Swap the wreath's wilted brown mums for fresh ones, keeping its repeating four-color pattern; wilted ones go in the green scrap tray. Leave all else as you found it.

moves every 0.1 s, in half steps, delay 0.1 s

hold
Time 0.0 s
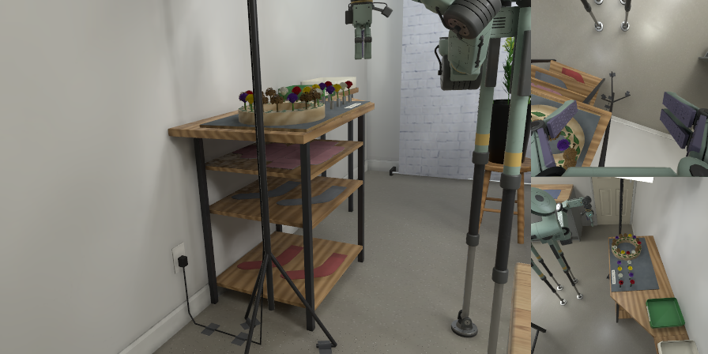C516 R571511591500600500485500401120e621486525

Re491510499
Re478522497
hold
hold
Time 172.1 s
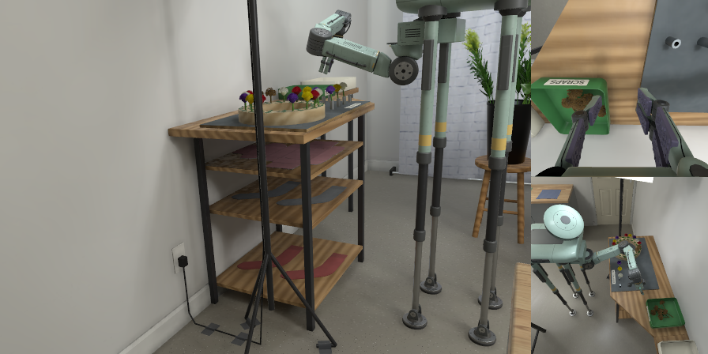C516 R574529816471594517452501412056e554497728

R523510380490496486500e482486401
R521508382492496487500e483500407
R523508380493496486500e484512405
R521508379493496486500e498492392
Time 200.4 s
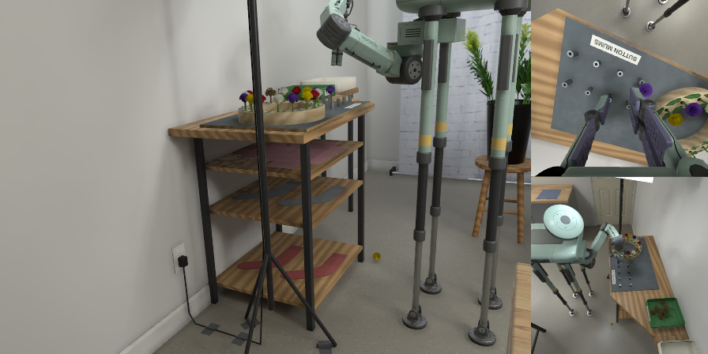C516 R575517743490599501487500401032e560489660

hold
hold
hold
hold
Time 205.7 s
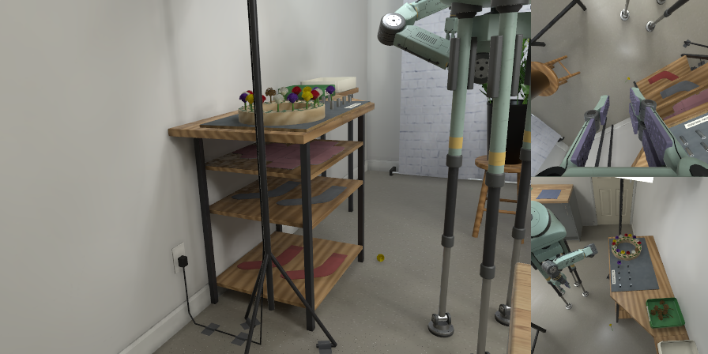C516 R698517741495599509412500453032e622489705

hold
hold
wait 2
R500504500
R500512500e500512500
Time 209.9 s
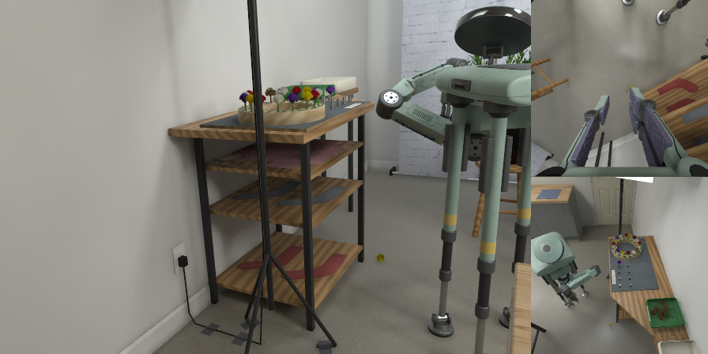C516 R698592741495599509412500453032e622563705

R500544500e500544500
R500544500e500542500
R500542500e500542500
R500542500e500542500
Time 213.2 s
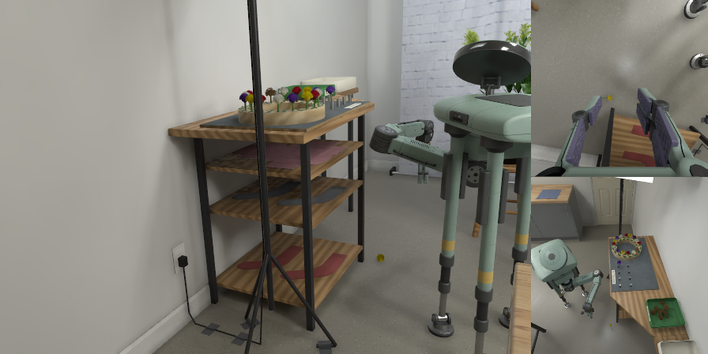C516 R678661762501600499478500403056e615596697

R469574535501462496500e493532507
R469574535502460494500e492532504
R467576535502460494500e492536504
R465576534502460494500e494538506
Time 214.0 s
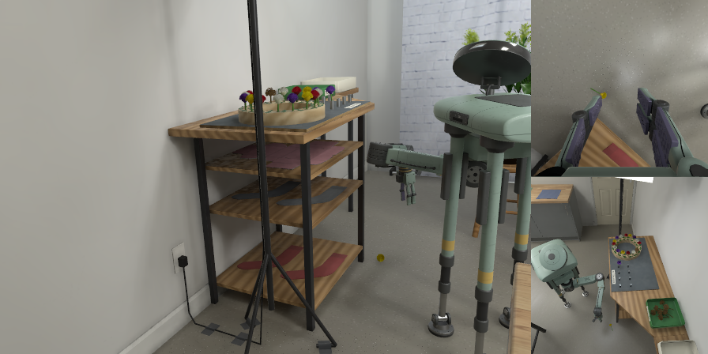C516 R665692777509600503533500406056e612612700

R467578528503460495500
R464580524505458496500
R467578521505460496500e497544498
R466578518507462493500e494548484
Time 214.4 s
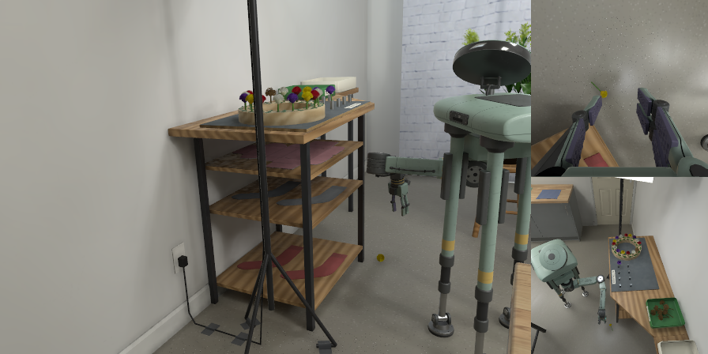C516 R658709782511599508559500419056e611622701

R468572515514470486500e488556463
R468576512519472482500e486572445
R469574510525474481500e489574437
R470570509527474482500e494574433
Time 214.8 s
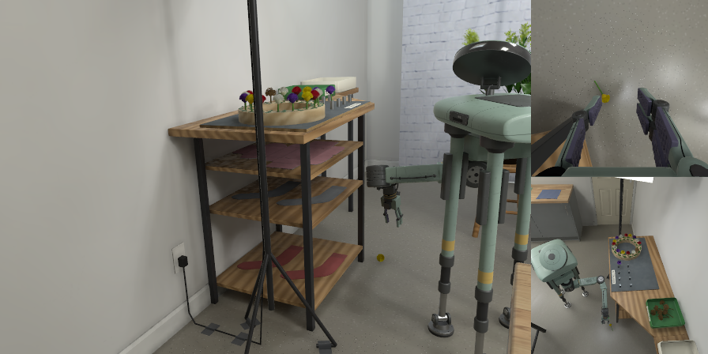C516 R651724786518596520575499434056e609634695

R468574505527474482500e499578430
R469572503528476483500e506580430
R468572500528476483500e514580430
R468572498529474486500e520580434
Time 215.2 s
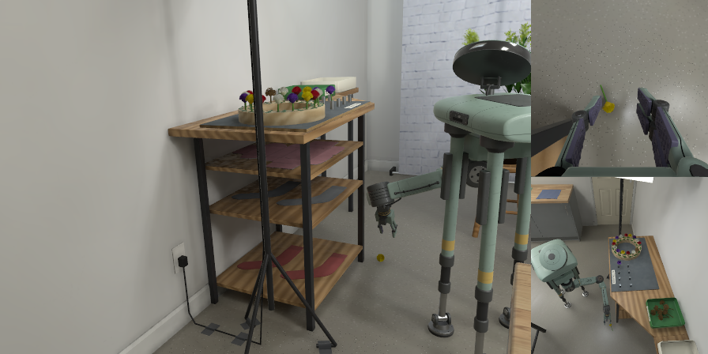C516 R645739787525588541586500448056e609650682

R469574496528474487500e522570442
R471566497527476489500e525562452
R475554498524480492500e527556460
R482536498518488495500e521540473
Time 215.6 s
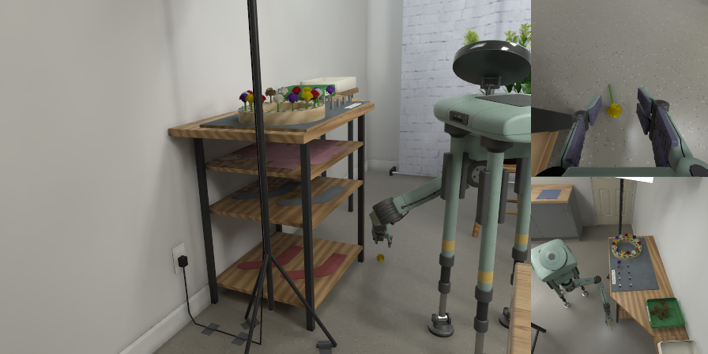C516 R639753786524576561593500464056e613664670

hold
hold
hold
R499504502
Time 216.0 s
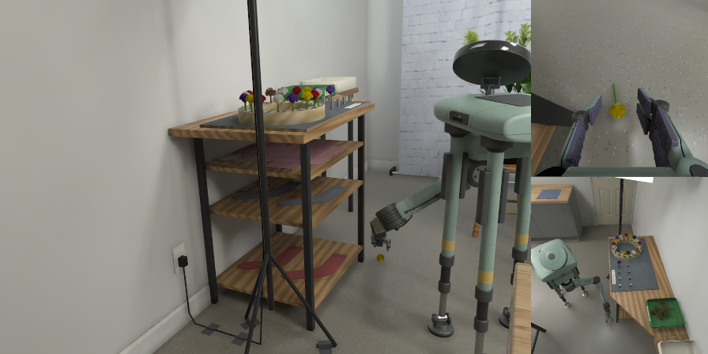C516 R638756786523572566594500467056e616669667

R498524506
R501548510e511520527
R501564510e512518537
R500564507e513518535
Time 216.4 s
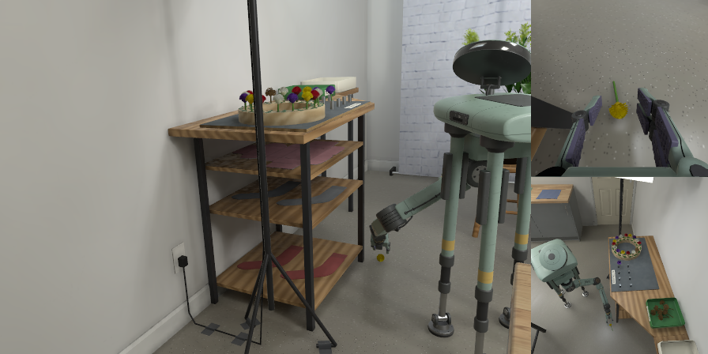C516 R638763788523572566594500467056e617671669

R498558503e512516529
R500546500e510512524
R498526499
hold
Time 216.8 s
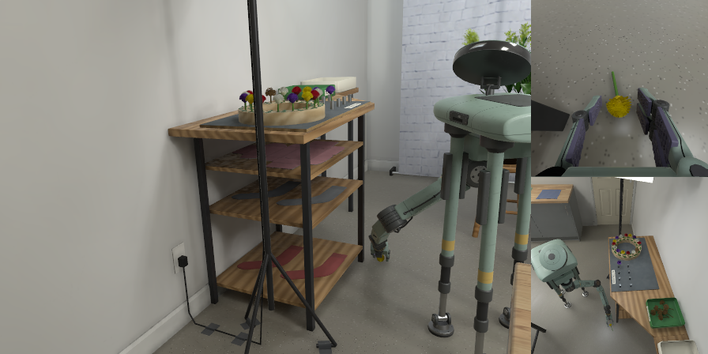C516 R637773788523572566594500467056e619675676

hold
hold
R500500500500498500475
hold
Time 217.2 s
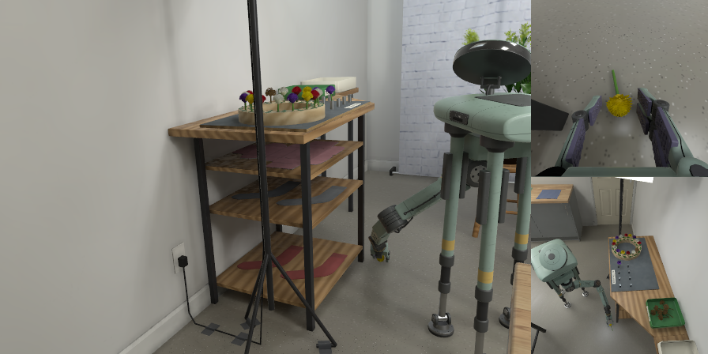C516 R637774788523572566594500467056e620675676

hold
hold
hold
hold
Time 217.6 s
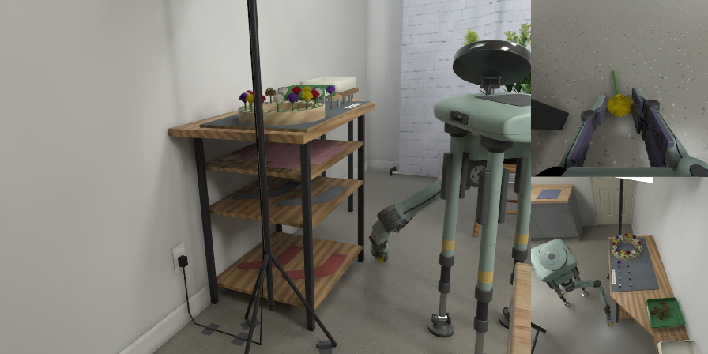C516 R637774788522572566595500468038e620675676

hold
hold
R500496500
R500474500e493494486
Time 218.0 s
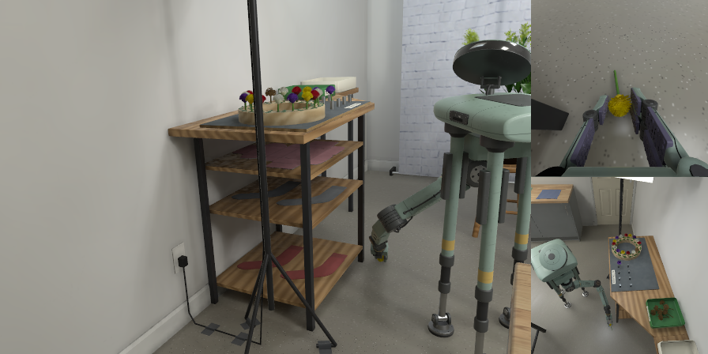C516 R637774788522572566595500468034e620675676

R500444500500502500495e486484474
R499416502e483478460
R499404502e487480458
R502414501e493490459
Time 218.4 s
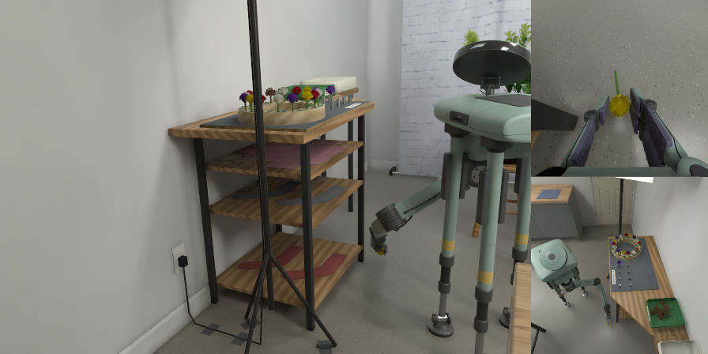C516 R637762788522572566595500467033e617672672

R500434500500500500508
R502464501
hold
hold
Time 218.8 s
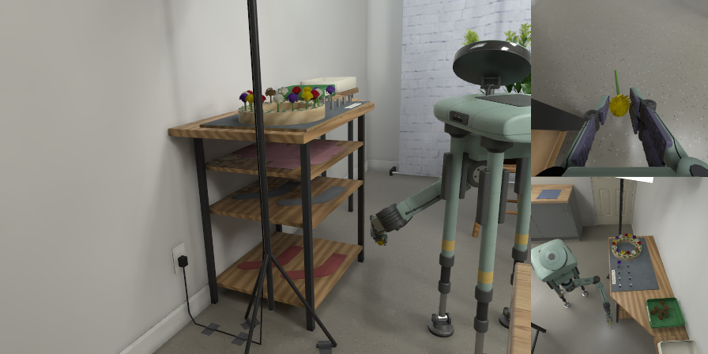C516 R637750788522572566595500467032e616669666

hold
hold
hold
R519486493494508501500e501500496
R538472487491516503500e498496496
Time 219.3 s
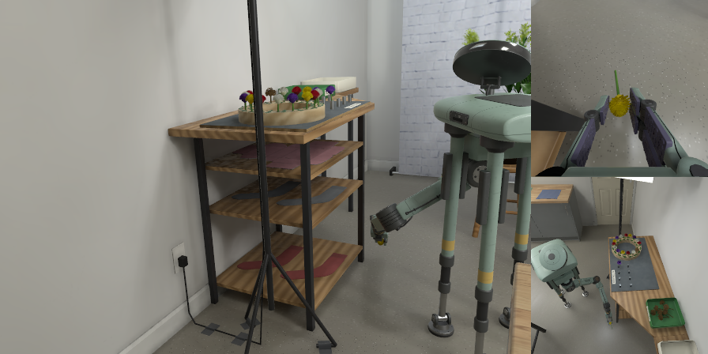C516 R637750788522572566594500467032e616669666

R553456482488524504500e489480505
R559450480487530506500e479458517
R561436481486534507500
R558432481484534509500
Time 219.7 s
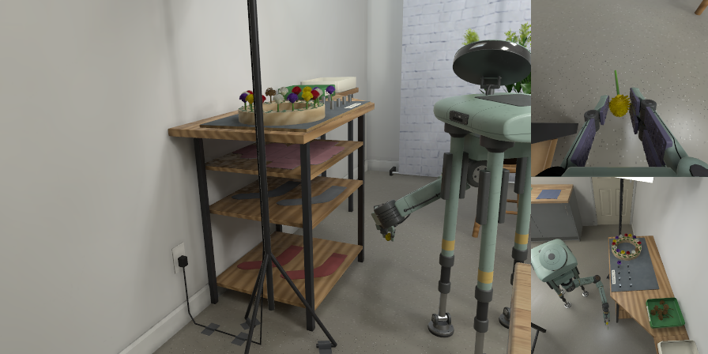C516 R648741785530578555587500451032e614665666

R550422483483534510500
R542414485483536510500e474420545
R532406488485538512500e478414550
R524404490487536513500
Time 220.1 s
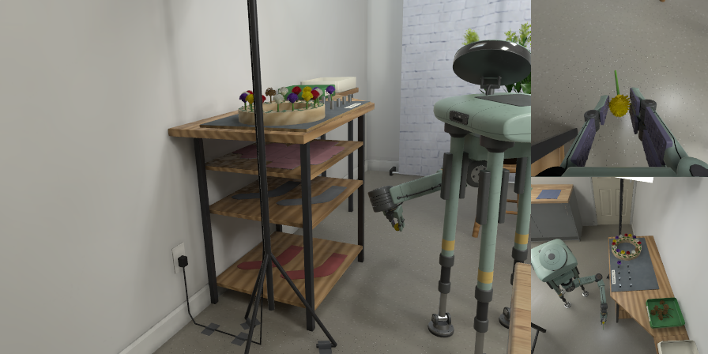C516 R657725781535586538573500432032e609652674

R517402492486536514500
R514400493487536515500
R513402494488536514500e501422549
R513400494490536515500
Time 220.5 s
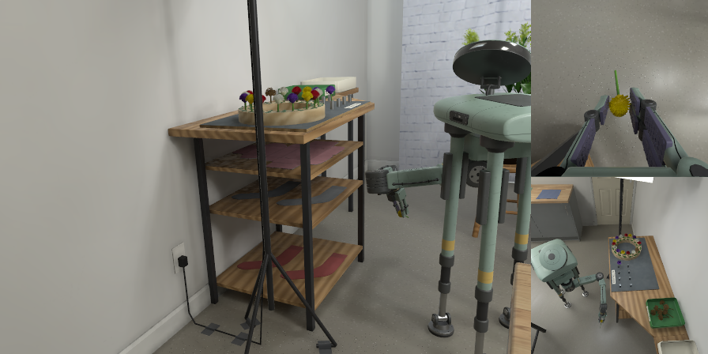C516 R661705779533592521554501416032e606636683

R512400496491536518500
R513402494492536519500
R513404494493536517500e517424540
R512404493493536517500
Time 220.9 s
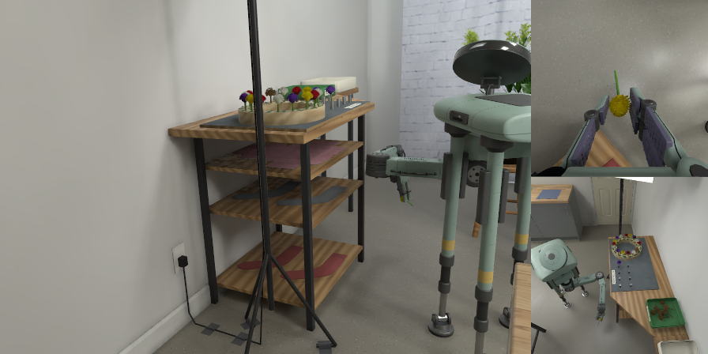C516 R663685778524597509531501405032e608621691

R511400495495536518500
R512402496497536519500
R512404496498536518500
R511404495499536519500e527434521
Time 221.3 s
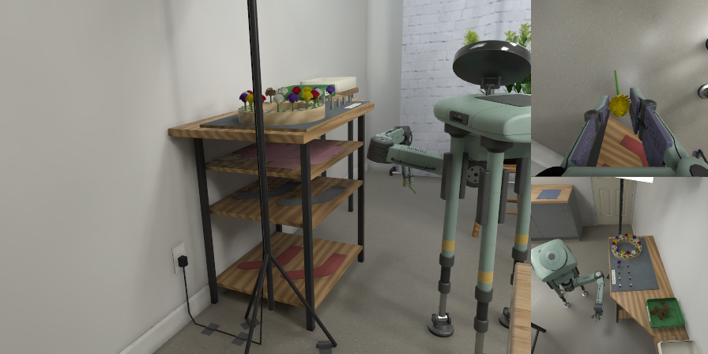C516 R666665777512599501505500400032e612606697

R511404495499534519500e528434516
R513402494501534520500e529436514
R512402496504536519500e528442509
R512402496504536519500e528444505
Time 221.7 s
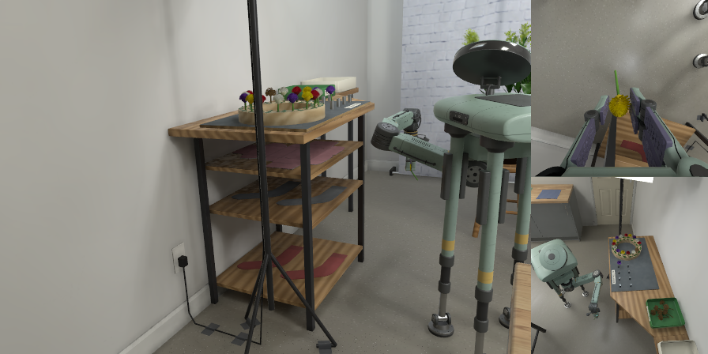C516 R668645775499600500480500402032e617593701

R511404495505534518500e527450503
R512402496507536519500e526452501
R512402496508536517500e524458500
R511406498508534517500e517484511
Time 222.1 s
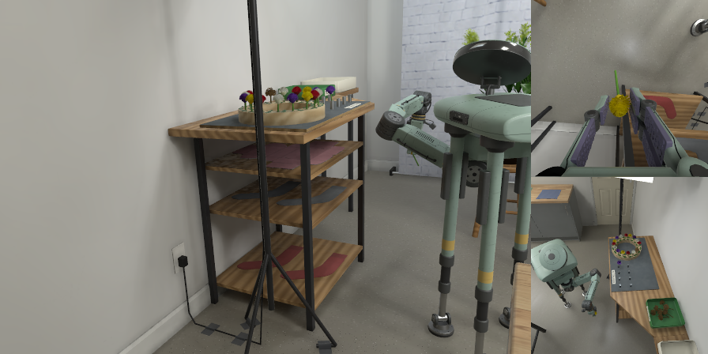C516 R671625775487599507456500410032e623583701

R509422497508528513500e510496514
R507446497506520509500
R503470499503510507500
R500490500501504503500
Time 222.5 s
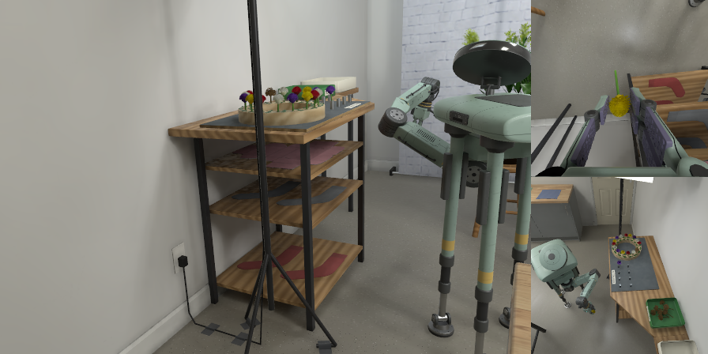C516 R672610774481597515440500420032e625580703

hold
hold
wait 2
R500496500
R500490500e500490500
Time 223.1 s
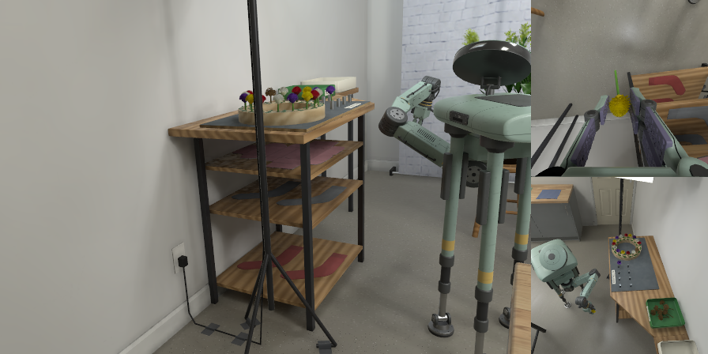C516 R672609774480597515440500420032e626579703

R500482500e500480500
R500476500e500474500
R500472500e500470500
R500464500e500464500
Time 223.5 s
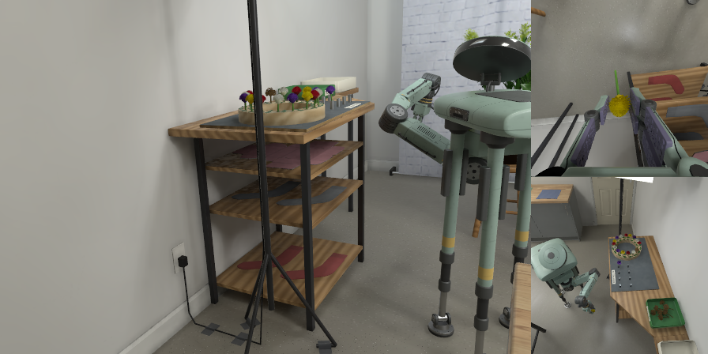C516 R672605774480597515440500420032e626576703

R500456500e500458500
R500450500e502454501
R500448500e502454501
R500452500e502454501
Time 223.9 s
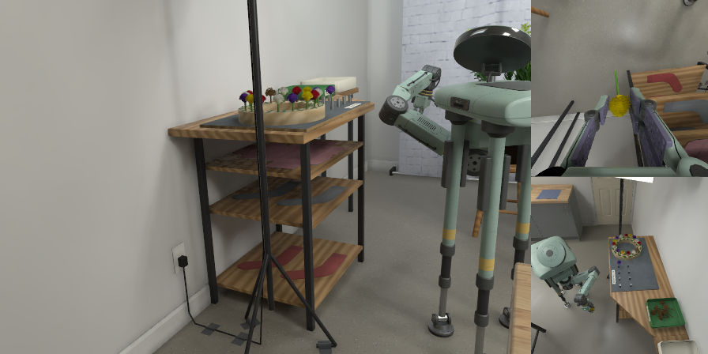C516 R672596774480597515440500420032e626568703

R500454500e502454501
R500458500e500456500
R500454500e500456500
R500454500e500454500
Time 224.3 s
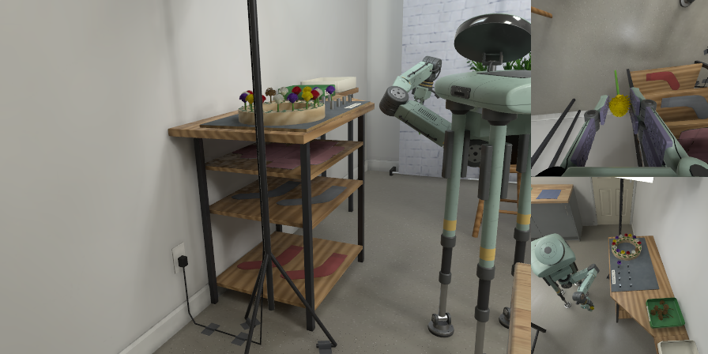C516 R672586774480597515440500420032e626558703

R500454500e500456500
R500458500e500456500
R500456500e500456500
R500458500e500456500
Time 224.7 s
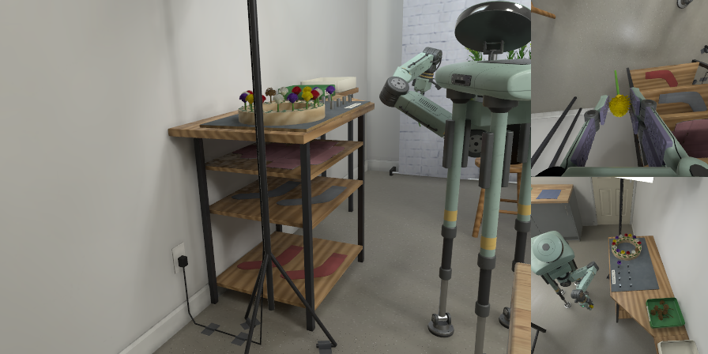C516 R673577774480597515440500420032e626549703

R499454502e500454500
R500456500e500454500
R500454500e500454500
R500456500e500456500
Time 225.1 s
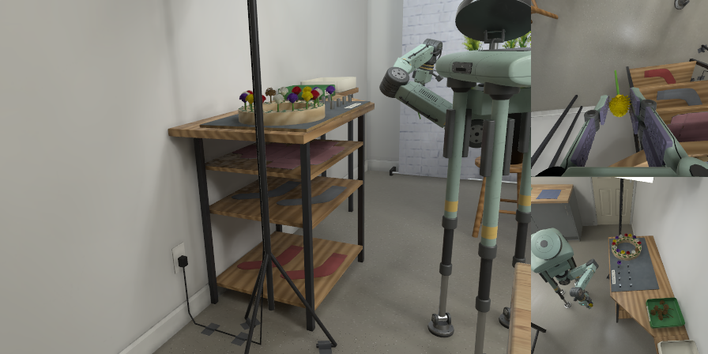C516 R672568774480597515440500420032e626540703

R500456500e500458500
R500458500e500458500
R500460500e500458500
R500458500e500456500
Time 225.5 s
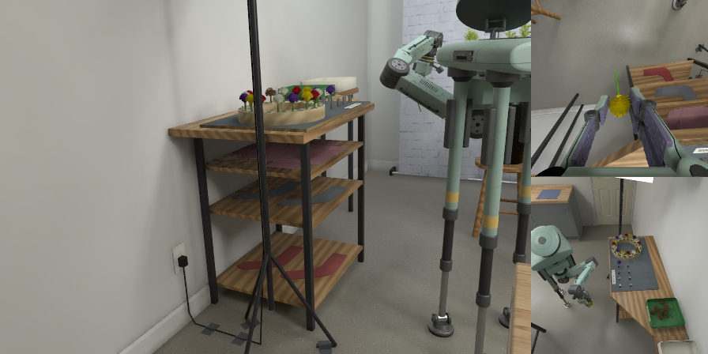C516 R672559774480597515440500420032e626531703

R500458500e500458500
R500458500e500458500
R500458500e500458500
R500460500e500458500
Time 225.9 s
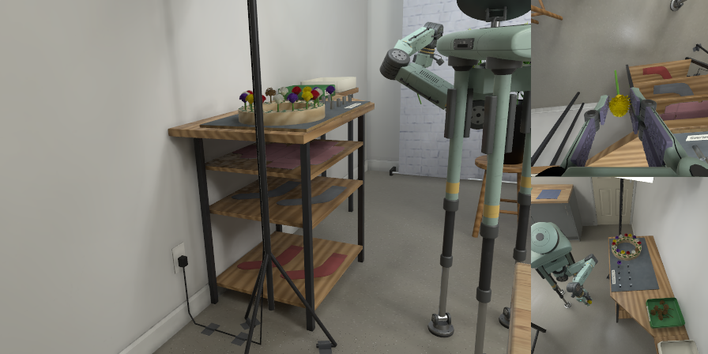C516 R672550774480597515440500420032e626522703

R500456500e500456500
R500458500e500458500
R500454500e500456500
R500456500e500456500
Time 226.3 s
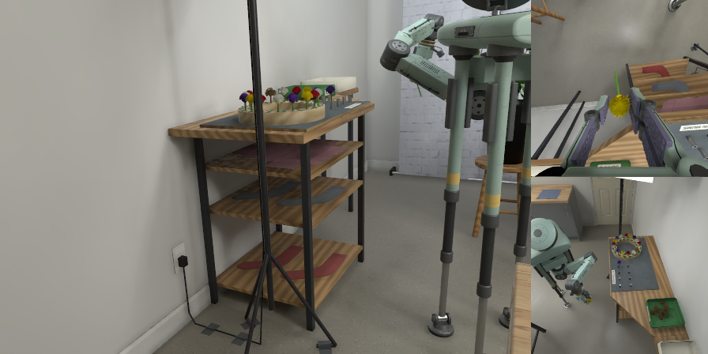C516 R672542774480597515440500420032e626514703

R500456500e500456500
R500458500e500458500
R500458500e500458500
R500460500e500458500
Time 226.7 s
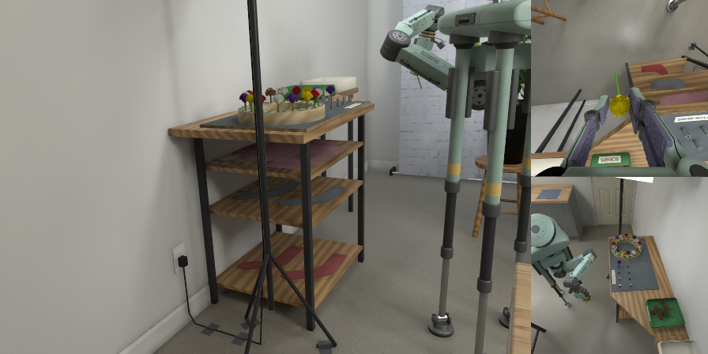C516 R672533774480597515440500420032e626505703

R500458500e500458500
R500458500e500460500
R500460500e500460500
R500462500e500460500
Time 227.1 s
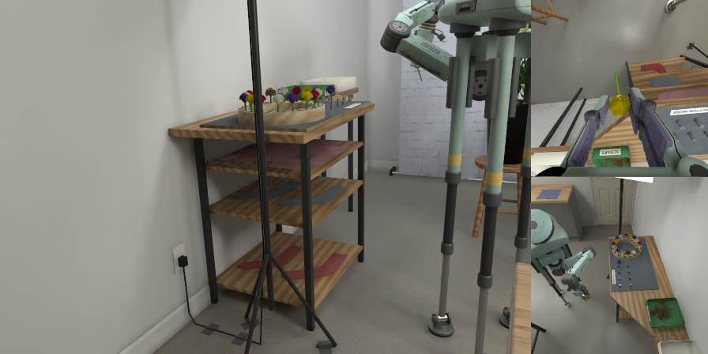C516 R672524774480597515440500420032e626496703

R500460500e500460500
R500458500e500458500
R500462500e499460502
R500470500e496462499
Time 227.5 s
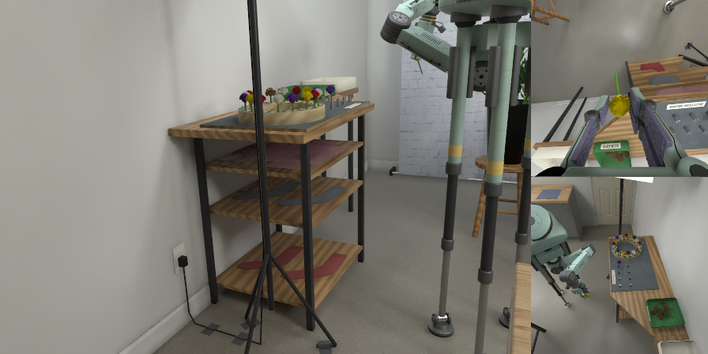C516 R672516774480597515440500420032e626488703

R500478500e497470501
R500486500e498482499
hold
R500496500
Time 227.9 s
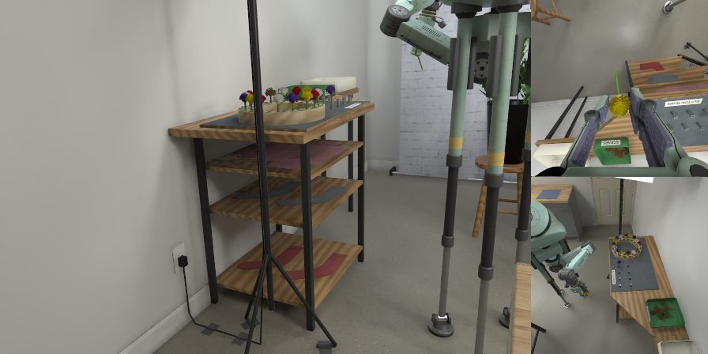C516 R672512774480597515440500420032e625482703

hold
hold
hold
B501500501
B503499506
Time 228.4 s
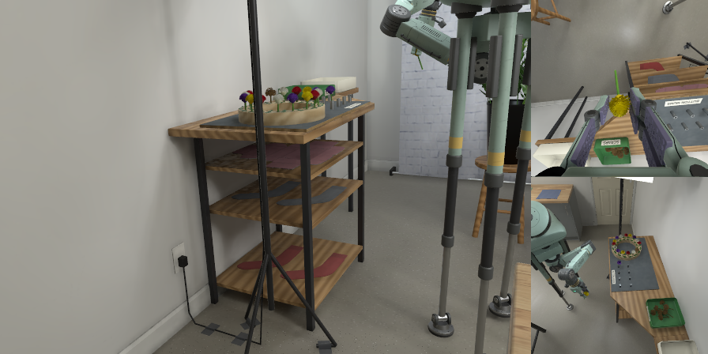C516 R672512774480597515440500420032e626482703

B507498515
B512498526
B516497536
B520496545
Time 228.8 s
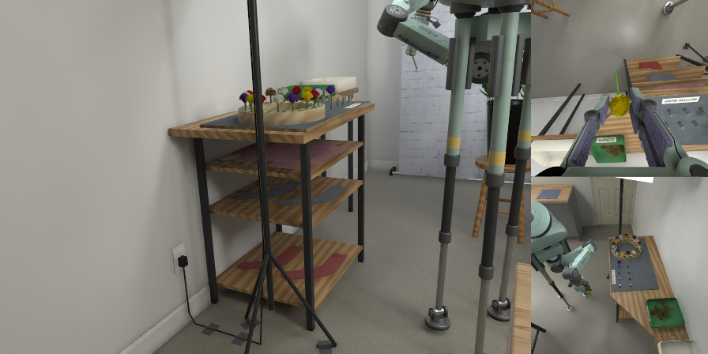C516 R665512776479597514444500417032e623482702

B524495553
B528495561
B531495568
B534495574
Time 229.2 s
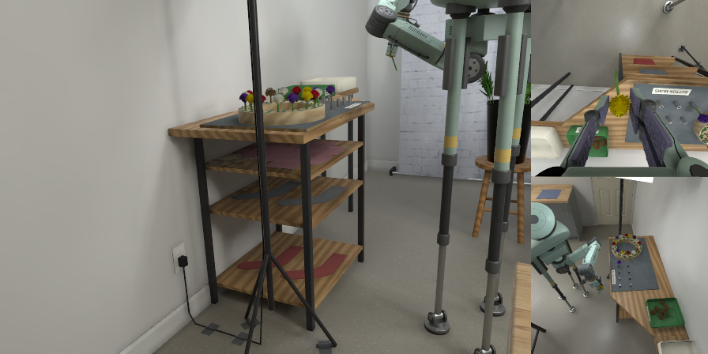C516 R641512779478597511457500410032e611482700

B536494579
B538494582
B538494583
B539494584
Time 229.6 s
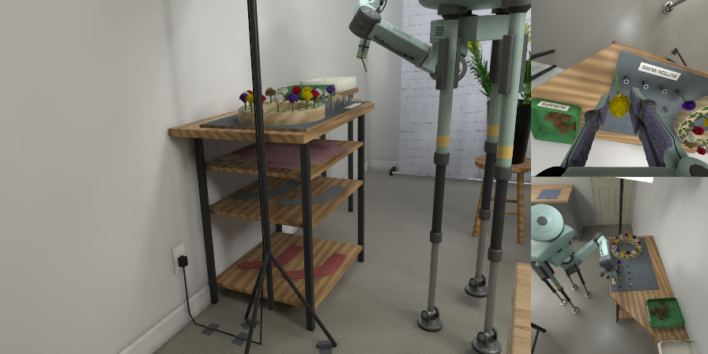C516 R605512776476597505479500402032e595482693

B537494582
B537494582
B536494579
B534495573
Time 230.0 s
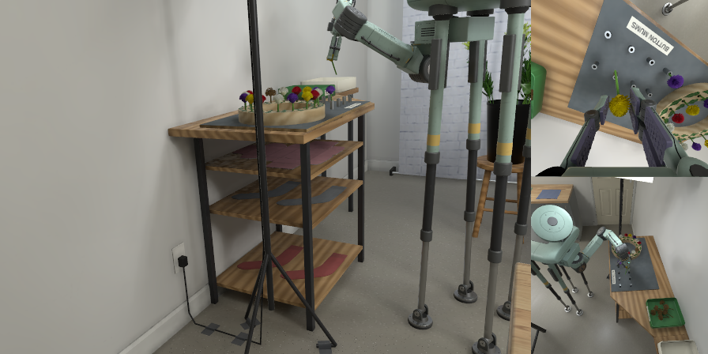C516 R570512766475597500502500400032e579482682

B532495569
B528495561
B524495554
B520496545
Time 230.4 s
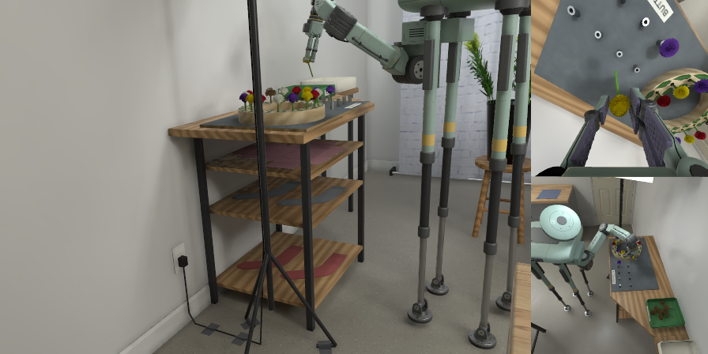C516 R544512751476597495521500402032e568482670

B517497537
B512498526
B507499516
hold
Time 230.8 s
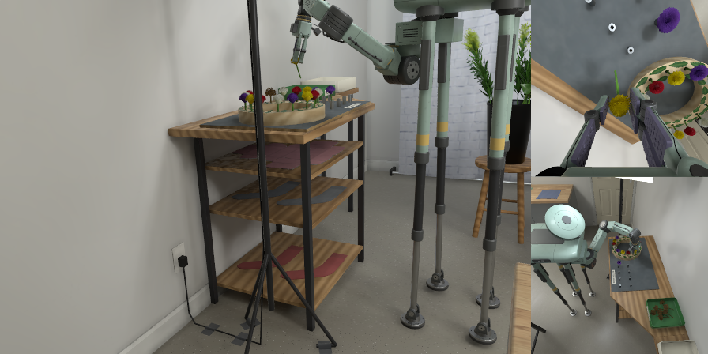C516 R532512742477597493530500405032e563482663

hold
hold
hold
hold
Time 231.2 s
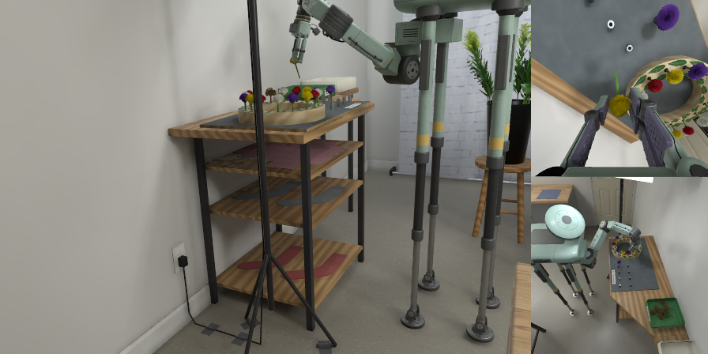C516 R531512741476597492530500405032e562482662

R481500485498500503500
R460500470494500508500
R434500451489502512500
R418498440487502515500e510504478
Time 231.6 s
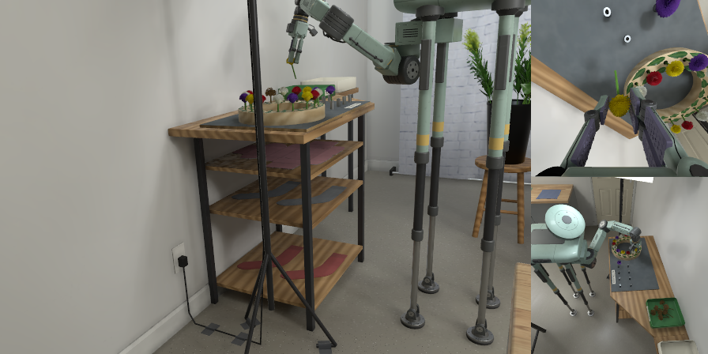C516 R526512737473596490530499405032e563482661

R407498430486502517500e514502476
R404498428487502520500e514502476
R405498429487502520500e510504478
R407502430487502520500e509506480
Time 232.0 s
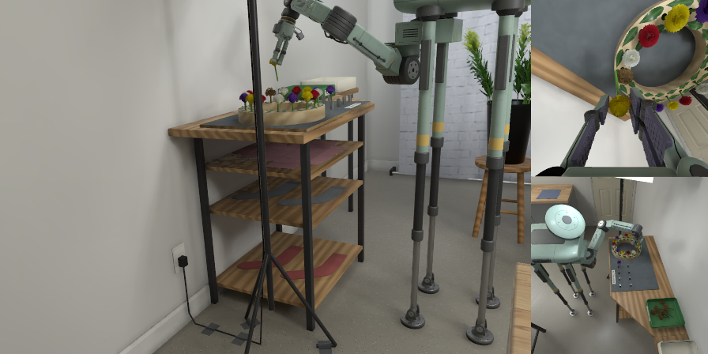C516 R507512724462591482529493405032e565483656

R421520442487502515500
R438540456491502513500
R463550475494502508500
R488548489
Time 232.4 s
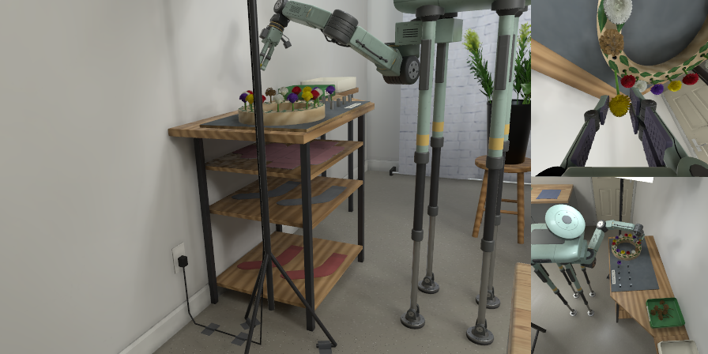C516 R492517713453585476529489405032e565486652

R498530499
hold
R502502501
hold
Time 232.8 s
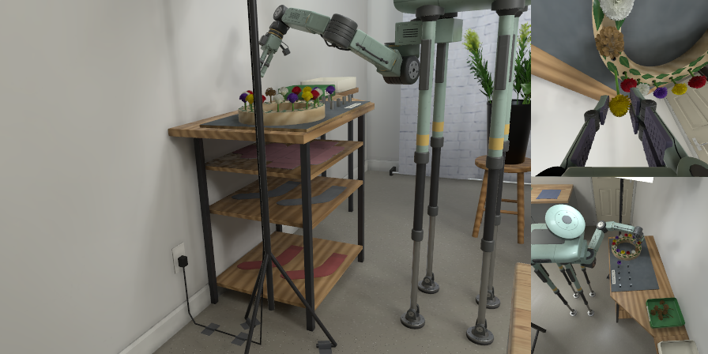C516 R491522712452584476529489405032e564489650

R502504501
R502522501e501504496
R502542501e498512492
R500554500e497518491
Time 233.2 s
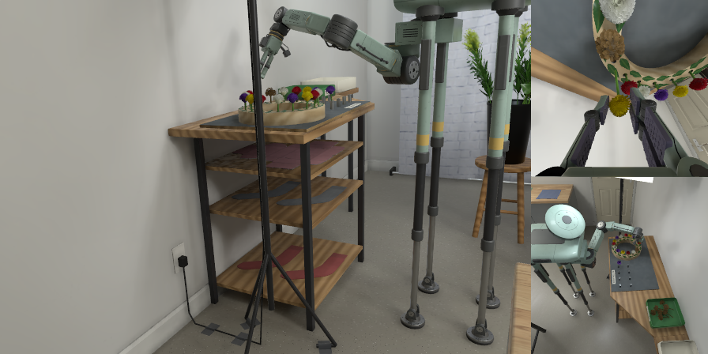C516 R492525712452584476529489405032e564490650

R500554500
R500552500
R502550501
R500546500
